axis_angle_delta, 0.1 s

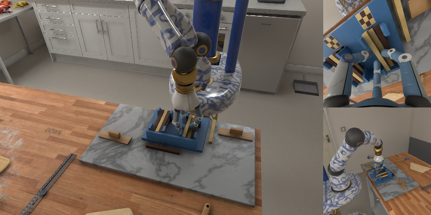R 417 28 64, -1 6 -100, 87 49 2, 24, tips 0 -20 147, 18 10 146, -17 10 146. Base. Camera 1013 133 625, -74 -24 -63, -29 96 -3

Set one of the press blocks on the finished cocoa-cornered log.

position: 0.0 0.0 0.1; gripper: 2.8; thumb: 0.0 -0.2 -0.1; index: 0.2 0.2 0.0; middle: -0.2 0.1 0.0
base: 0.0 0.0 0.0
